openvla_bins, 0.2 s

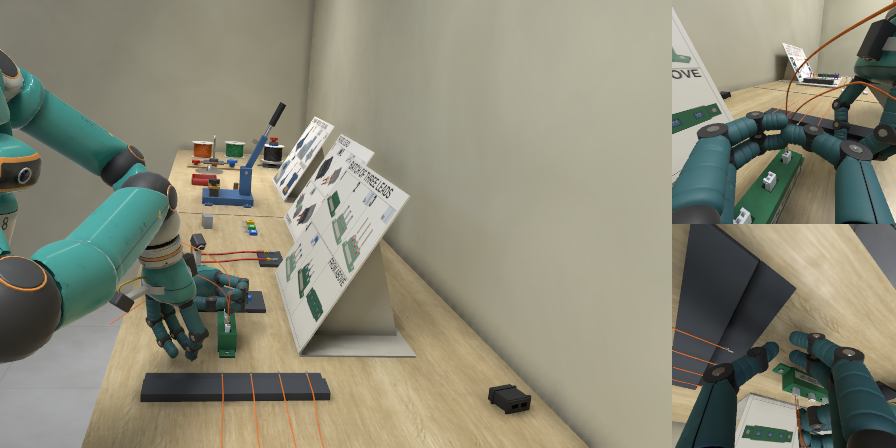R -219 178 959, 10 89 44, -76 -21 62, 10, tips 0 -14 145, 12 14 146, -12 13 146. L -163 125 1031, 63 23 -75, -78 11 -62, 0, tips 0 5 128, 12 -4 131, -12 -3 131. Base. Camera 435, 9 -97 -22

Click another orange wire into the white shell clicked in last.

128 128 128 128 128 128 22 128 128 128 128 128 128 128 128 128 128 127 128 129 106 123 0 128 128 128 128 128 128 128 128 128 128 128 128
